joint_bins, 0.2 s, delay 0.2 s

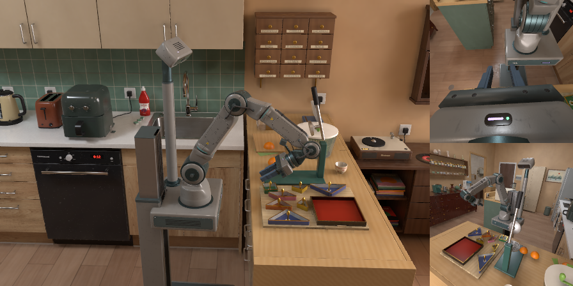R joints 4 25 -15 97 -14 112 -25, 365 -146 271, -84 -3 -55, -6 100 4, 37. Torso joints 545. Base. Camera 319 -1724 1108, -9 91 -40, 100 9 -1

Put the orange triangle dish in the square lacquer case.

130 129 123 129 150 123 147 86 128 128 128 128
